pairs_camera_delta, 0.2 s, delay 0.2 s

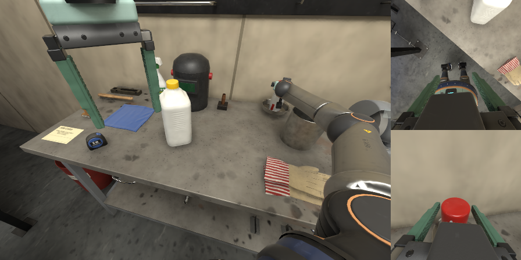R 465 -237 775, 48 -33 81, 87 32 -38, 79. L -108 -30 241, 0 76 64, 87 -32 38, 80. Camera 1391, 0 -76 -64

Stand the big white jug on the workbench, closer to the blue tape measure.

R: position x=-9 y=+1 z=-20 rotation rx=-0.1 ry=+0.0 rz=+0.0 | L: position x=+1 y=-10 z=+17 rotation rx=+3.8 ry=+0.5 rz=+1.6
